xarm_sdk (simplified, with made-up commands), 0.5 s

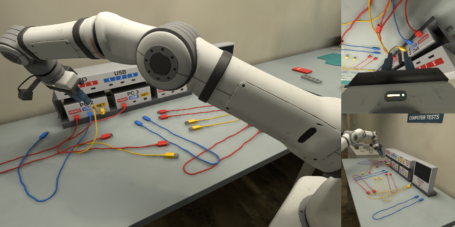R 753 241 138, 19 -45 -87, 93 38 1, 30. Camera 141 381 412, 65 -55 -53, -67 -74 -5
arm.set_servo_cartesian([753.1, 240.9, 138.4, 179.5, 29.2, 112.0])
arm.set_gripper_position(231)

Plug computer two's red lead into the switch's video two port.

arm.set_servo_cartesian([721.8, 248.3, 111.1, 179.7, 27.9, 90.1])
